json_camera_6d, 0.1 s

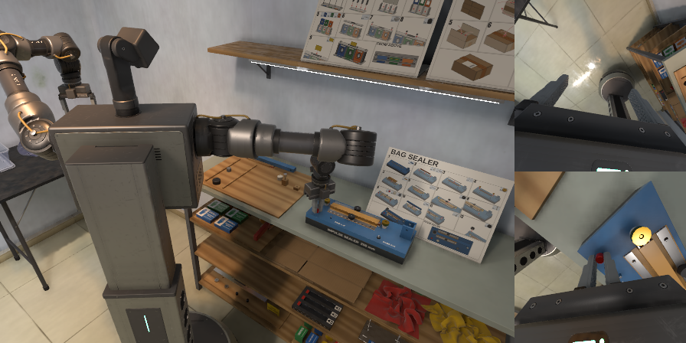R 235 146 1280, 1 86 52, 92 -21 34, 15. L -752 -251 1402, 1 86 52, 100 -2 2, 110. Base. Camera 864, -1 -86 -52
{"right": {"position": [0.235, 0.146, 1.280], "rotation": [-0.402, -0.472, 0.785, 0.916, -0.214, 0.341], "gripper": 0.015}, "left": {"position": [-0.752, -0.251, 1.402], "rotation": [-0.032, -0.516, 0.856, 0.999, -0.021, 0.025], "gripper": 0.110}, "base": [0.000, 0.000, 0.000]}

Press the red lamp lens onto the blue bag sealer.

{"right": {"position": [0.236, 0.148, 1.282], "rotation": [-0.403, -0.474, 0.783, 0.915, -0.213, 0.342], "gripper": 0.007}, "left": {"position": [-0.752, -0.251, 1.402], "rotation": [-0.032, -0.516, 0.856, 0.999, -0.021, 0.024], "gripper": 0.110}, "base": [0.000, 0.000, 0.000]}
